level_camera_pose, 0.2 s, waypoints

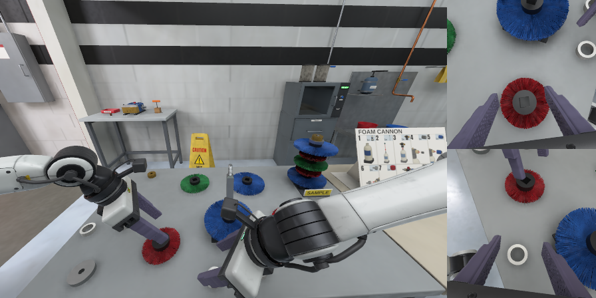R -23 394 205, -50 82 27, 48 0 88, 70. L -186 383 291, 35 91 21, 52 0 -86, 78. Base. Camera 468, 0 43 90, 100 0 0
R494599301450582527548500588070 L454596323535591521552500414078 B500500500

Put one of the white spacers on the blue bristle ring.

R494601301450582527548500588070
